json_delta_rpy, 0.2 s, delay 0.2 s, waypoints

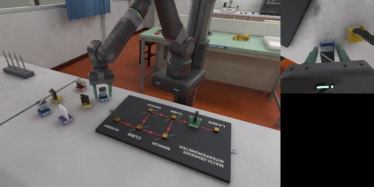R 541 -160 28, 0 0 -100, 82 -57 0, 57. Camera 1005 408 486, -68 -50 -53, -61 79 3

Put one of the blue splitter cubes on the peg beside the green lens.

{"arm": {"position": {"x": -0.3, "y": -0.3, "z": -10.1}, "rotation": {"roll": 0.1, "pitch": 0.2, "yaw": 0.3}}}
